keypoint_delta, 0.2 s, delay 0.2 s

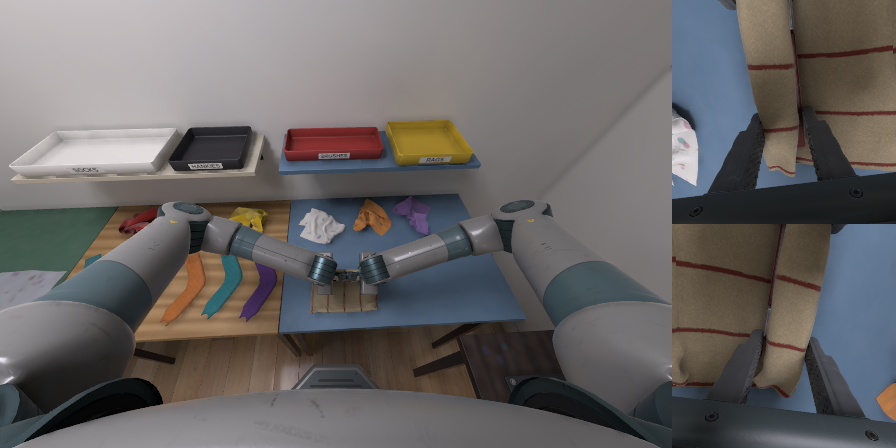R 95 781 366, -3 93 37, -1 -37 93, 47. L -30 782 367, 3 93 37, 0 37 -93, 41. Base. Head 0 52. Camera 806, 0 79 62, 100 0 0

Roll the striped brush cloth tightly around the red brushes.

R500512462498479573499451547 L499511463503479572502455548 B500500500 E500500
